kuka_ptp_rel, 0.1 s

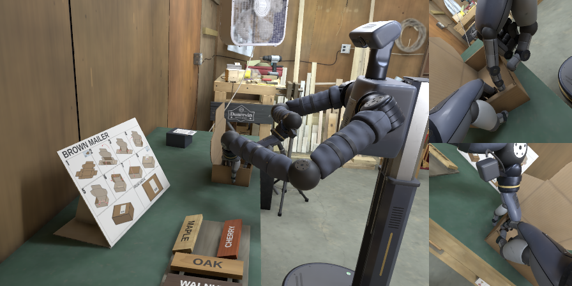R joints 66 12 -87 115 30 -96 87, 429 70 84, 1 3 -100, 99 17 1, 0, tips 32 78 94, 29 116 119, 5 40 64, -10 38 59, -22 38 55. L joints 51 33 -56 84 86 -71 -52, 535 103 29, 0 0 -100, -3 100 0, 9, tips 16 -36 123, 21 -60 125, 4 -61 125, -12 -64 121, -27 -66 109. Torso joints 692. Base. Camera 417 1314 579, 16 -94 -31, -98 -19 6

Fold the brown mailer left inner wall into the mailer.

R: PTP_REL {A1 1.23, A2 -0.06, A3 1.70, A4 1.09, A5 1.56, A6 -1.74, A7 -0.55}
R: SET_index({index_x -0.2, index_y -1.8, index_z -0.5})
L: PTP_REL {A1 -0.07, A2 0.13, A3 0.01, A4 0.27, A5 -0.04, A6 0.06, A7 0.11}
L: GRIP(17.1)
L: SET_thumb({thumb_x 0.0, thumb_y 1.5, thumb_z -0.1})
L: SET_index({index_x 0.0, index_y -2.0, index_z 0.0})
L: SET_middle({middle_x 0.0, middle_y -2.0, middle_z 0.0})
L: SET_ring({ring_x 0.0, ring_y -1.9, ring_z 0.0})
L: SET_little({little_x 0.0, little_y -1.6, little_z 0.7})
